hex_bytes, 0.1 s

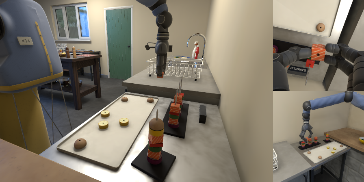R 127 174 738, -1 100 0, 21 0 98, 28, tips 0 -26 158, 15 24 159, -15 23 159. Camera 340, 0 34 94, 100 -1 0

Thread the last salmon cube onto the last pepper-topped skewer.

6FB7BE78A80580486BEA3800800800800800800800800800
